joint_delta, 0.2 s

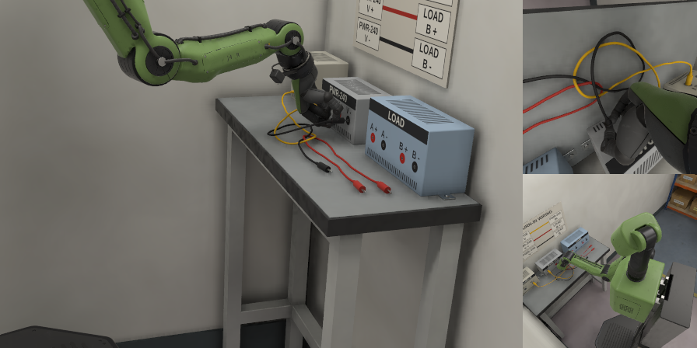R joints 24 3 76 -63 -108, 642 -237 43, 61 -61 -51, 17 73 -66, 2, tips 17 34 106, 18 57 109, 7 44 65, -10 43 58. Torso joints 759. Base. Camera -295 -1323 460, 53 77 -36, 83 -55 4

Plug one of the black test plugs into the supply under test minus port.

R500500499500500498t500503499i501495497m500500500r500500499 B500500500
